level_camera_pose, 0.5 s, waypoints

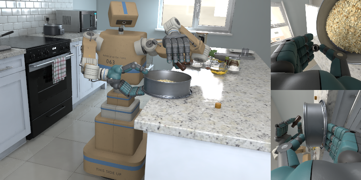R 51 369 1277, 99 10 -14, -9 100 2, 74, tips 0 -51 180, 43 48 184, 14 48 184, -14 48 184, -43 48 184. L 216 252 1239, 4 57 -82, 9 82 57, 18, tips 0 24 180, 43 -19 183, 14 -19 183, -14 -19 183, -43 -19 183. Camera 1324, 1 31 95, 100 -4 0
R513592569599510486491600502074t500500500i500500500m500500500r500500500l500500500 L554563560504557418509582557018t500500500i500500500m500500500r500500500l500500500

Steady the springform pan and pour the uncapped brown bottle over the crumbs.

R513592569599509486491600502059t500515499i500493500m500493499r500493499l500493499 L554564561503567425473572564003t500488496i500507498m500507498r500507498l500505498
